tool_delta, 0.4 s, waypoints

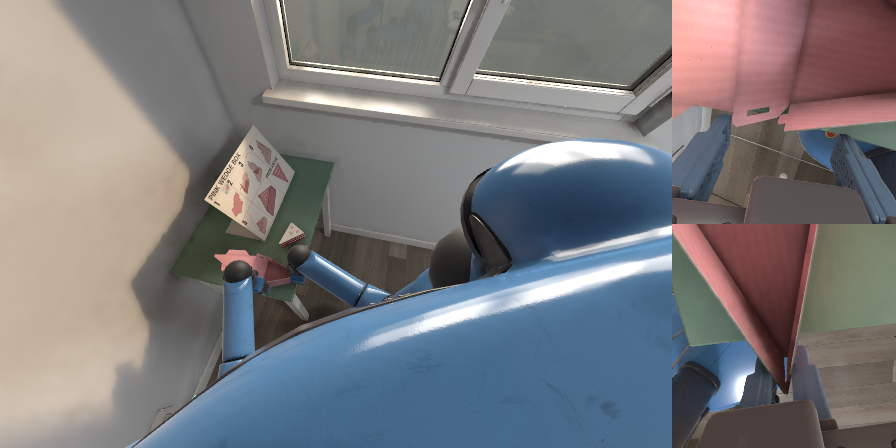R -139 864 263, -12 99 2, 16 0 99, 17. L -302 849 210, -9 100 3, 98 9 -15, 85. Base. Camera 899, 0 86 50, 100 0 0

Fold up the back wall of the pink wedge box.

R501500501500500500492 L500526497521504500499 B500500500
